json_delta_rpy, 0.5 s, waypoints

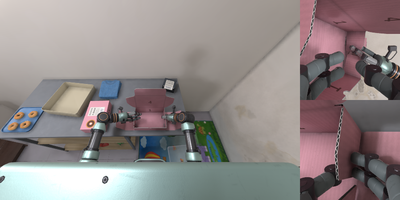R 468 -109 36, 43 39 -82, 18 -92 -35, 0, tips 0 -8 145, 12 8 145, -12 9 147. L 444 89 105, 30 -87 -39, 5 -39 92, 15, tips 0 16 146, 12 -16 147, -12 -15 146. Base. Head 0 55. Camera 121 14 761, 58 -1 -82, 0 -100 1

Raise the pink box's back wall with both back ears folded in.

{"right": {"position": {"x": -1.1, "y": 0.7, "z": -2.8}, "rotation": {"roll": 0.1, "pitch": 0.9, "yaw": 0.1}, "thumb": {"thumb_x": 0.0, "thumb_y": 12.8, "thumb_z": -6.7}, "index": {"index_x": 0.0, "index_y": -2.3, "index_z": -0.1}, "middle": {"middle_x": 0.0, "middle_y": -9.5, "middle_z": -4.0}}, "left": {"position": {"x": 15.6, "y": -2.0, "z": -12.4}, "rotation": {"roll": -1.1, "pitch": 3.1, "yaw": 0.0}, "grip": 0.13, "thumb": {"thumb_x": 0.0, "thumb_y": 0.5, "thumb_z": -0.2}, "index": {"index_x": 0.0, "index_y": 1.0, "index_z": -0.5}, "middle": {"middle_x": 0.0, "middle_y": -4.9, "middle_z": 1.0}}, "base": {"forward": 0.1, "left": 0.3, "turn_left": 0.0}}
